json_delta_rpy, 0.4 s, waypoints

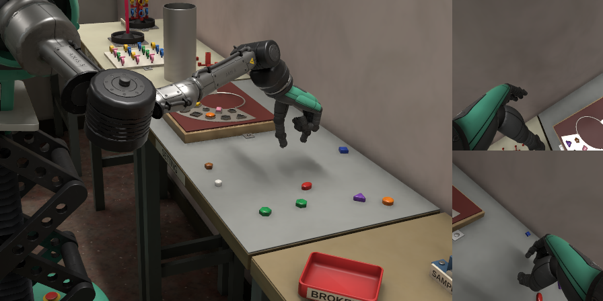R 552 -304 62, 2 1 -100, 99 10 2, 20, tips 15 22 125, 15 71 126, 6 44 74, -10 40 66, -21 39 59. L 587 119 371, 0 0 -100, -100 0 0, 96, tips 15 12 123, 21 -106 124, 4 -106 125, -13 -107 122, -28 -104 102. Base. Camera -35 -1288 563, 37 83 -42, 92 -39 3

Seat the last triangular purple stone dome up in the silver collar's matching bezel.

{"right": {"position": {"x": 34.1, "y": -121.8, "z": -17.6}, "rotation": {"roll": -0.2, "pitch": -0.5, "yaw": -12.1}, "thumb": {"thumb_x": -0.1, "thumb_y": -0.7, "thumb_z": 0.1}, "index": {"index_x": -0.1, "index_y": -0.4, "index_z": 0.0}, "middle": {"middle_x": 0.0, "middle_y": 0.1, "middle_z": 0.2}, "ring": {"ring_x": 0.0, "ring_y": 0.0, "ring_z": -0.4}, "little": {"little_x": 0.3, "little_y": -0.1, "little_z": 0.0}}, "left": {"position": {"x": 0.1, "y": 0.0, "z": 0.0}}}
